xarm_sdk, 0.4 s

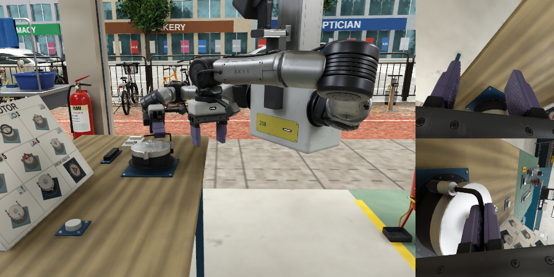R 459 -186 118, 25 84 -49, 13 47 87, 4. L 453 122 169, 0 0 -100, 99 -15 0, 60. Base. Camera 886 799 399, -52 -81 -27, -84 54 -1
right.set_servo_cartesian([459.2, -186.5, 118.0, 119.5, 0.3, 163.8])
right.set_gripper_position(39)
left.set_servo_cartesian([453.1, 121.5, 168.6, 179.8, 0.2, 81.3])
left.set_gripper_position(543)
base.move(0.0, 0.0, 0.0)

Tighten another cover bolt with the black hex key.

right.set_servo_cartesian([456.2, -192.2, 116.1, 119.8, 0.5, 153.8])
right.set_gripper_position(0)
left.set_servo_cartesian([453.0, 121.6, 168.8, 179.8, 0.1, 81.3])
base.move(-0.1, 0.0, 0.0)
